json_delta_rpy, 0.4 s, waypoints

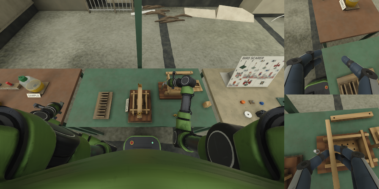R 589 -239 160, 54 -8 -84, -3 -100 7, 6, tips 0 -12 145, 12 11 147, -12 11 146. L 301 558 243, 16 51 -85, 95 -31 0, 50, tips 0 34 145, 12 -33 146, -12 -33 147. Base. Head 0 62. Camera 97 0 875, 47 0 -88, 0 -100 0

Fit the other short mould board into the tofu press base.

{"right": {"position": {"x": -0.3, "y": -1.6, "z": -15.0}, "rotation": {"roll": -0.2, "pitch": -0.2, "yaw": -0.3}, "grip": 0.00, "thumb": {"thumb_x": 0.0, "thumb_y": 20.1, "thumb_z": -10.1}, "index": {"index_x": 0.0, "index_y": -18.3, "index_z": -8.6}, "middle": {"middle_x": 0.0, "middle_y": -17.8, "middle_z": -8.8}}, "left": {"position": {"x": 0.1, "y": 0.2, "z": -0.1}, "grip": 0.40, "thumb": {"thumb_x": 0.0, "thumb_y": -0.7, "thumb_z": -0.1}, "index": {"index_x": 0.0, "index_y": 0.3, "index_z": -0.1}, "middle": {"middle_x": 0.0, "middle_y": 0.6, "middle_z": -0.1}}, "base": {"forward": -0.2, "left": -0.1, "turn_left": 0.0}}
